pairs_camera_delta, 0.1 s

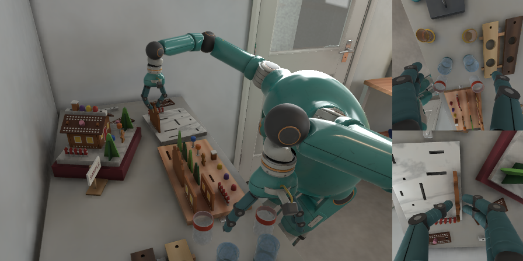R -185 -115 1240, -8 87 48, -89 15 -42, 17, tips 0 -18 145, 12 17 147, -12 17 147. L 139 193 583, -4 86 51, -99 2 -10, 126, tips 0 75 145, 12 -74 147, -12 -74 147. Base. Camera 652, 3 -86 -51

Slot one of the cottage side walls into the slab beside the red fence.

R: position x=+9 y=-18 z=-31 rotation rx=+0.0 ry=+0.0 rz=-0.1 grip=-1 thumb thumb_x=+0 thumb_y=+1 thumb_z=+0 index index_x=+0 index_y=+0 index_z=+0 middle middle_x=+0 middle_y=+0 middle_z=+0 | L: position x=+0 y=+0 z=+0 | base forward=+0 left=+0 turn_left=+0.0
